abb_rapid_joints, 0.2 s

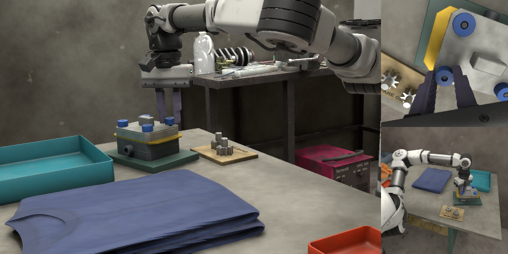R joints -50 110 83 111 70 89 -134, 684 -63 102, 1 0 -100, 95 -31 1, 24. Torso joints 583. Base. Camera 697 1056 328, -5 -97 -22, -100 6 -6
MoveAbsJ [-50.4,109.7,83.1,111.0,69.6,89.1,-133.6], vmax, fine, tool0;
g_MoveTo 23.6;
Set_torso [583.3];
Set_base [0.0,0.0,0.0];

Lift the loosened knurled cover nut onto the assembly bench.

MoveAbsJ [-50.6,110.4,83.3,110.9,68.6,88.2,-159.1], vmax, fine, tool0;
g_MoveTo 0.4;
Set_base [-0.1,0.1,0.0];
